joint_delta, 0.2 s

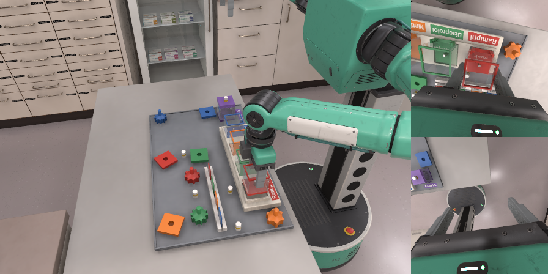R joints 123 61 -93 124 -62 102 -114, 416 -268 317, 0 0 -100, 0 -100 0, 110. L joints 112 70 -117 117 -86 81 43, 493 378 104, 0 0 -100, 3 100 0, 55. Torso joints 664. Base. Camera 709 896 716, -12 -74 -66, -98 19 -3

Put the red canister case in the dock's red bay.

L499501500500499499500491 B500500500
